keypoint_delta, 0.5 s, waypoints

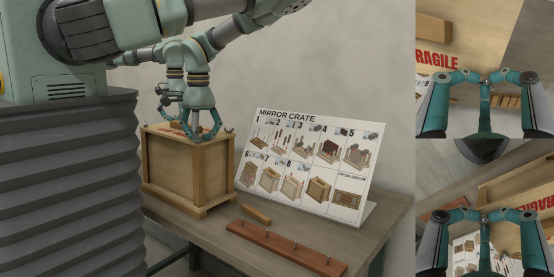R -25 234 843, 0 100 0, 16 0 99, 19, tips 0 -17 133, 14 8 132, -18 11 133. L -112 234 1105, 0 100 -1, -100 0 4, 14, tips 0 17 133, 13 -8 133, -12 -7 133. Base. Camera 1261, 0 26 97, 100 1 0

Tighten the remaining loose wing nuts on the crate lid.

R503500498477501530519501471t500505497i492496496m506496496 L498500497525500519475500485t500494496i491506494m509505495
